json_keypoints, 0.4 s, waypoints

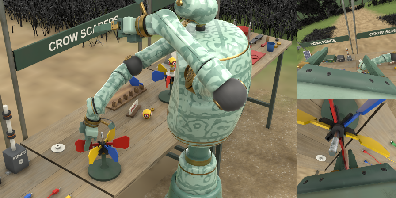R 497 91 145, 26 5 -96, -23 97 -1, 13. L 348 257 736, 84 -45 -32, -55 -73 -42, 110. Base. Camera 197 1505 1221, 2 -86 -51, -100 -2 0
{"right": {"points": [465.7, 85.5, 261.2, 500.6, 75.2, 145.7, 493.1, 107.4, 145.3]}, "left": {"points": [247.3, 310.6, 773.7, 312.2, 209.8, 708.5, 383.2, 304.3, 762.7]}, "base": [0.0, 0.0, 0.000]}

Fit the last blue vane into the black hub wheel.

{"right": {"points": [461.6, 93.5, 261.5, 498.3, 93.4, 146.1, 482.9, 122.5, 145.8]}, "left": {"points": [247.4, 310.5, 773.7, 312.3, 209.8, 708.4, 383.3, 304.2, 762.8]}, "base": [0.1, 0.0, 0.000]}
